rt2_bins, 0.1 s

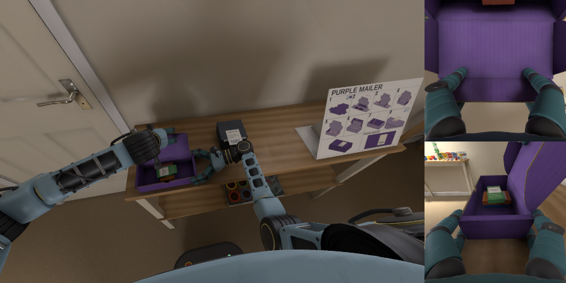R 449 -1 831, 2 96 -29, 100 -2 0, 109, tips 18 -59 131, 19 66 130, -19 62 131, -19 -59 132. L 534 103 958, 72 0 -70, 1 100 0, 92, tips 19 54 131, 19 -54 131, -19 -54 131, -19 54 131. Base. Head -12 53. Camera 126 -14 1424, 59 -12 -80, -20 -98 0

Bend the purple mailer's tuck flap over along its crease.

0 128 128 128 128 128 128 42 128 128 128 128 128 128 128 128 128 128 128 128 121 125 138 128 140 128 100 128 126 128 128 130 128 128 130 128 128 127 128 128 128 128 128 128
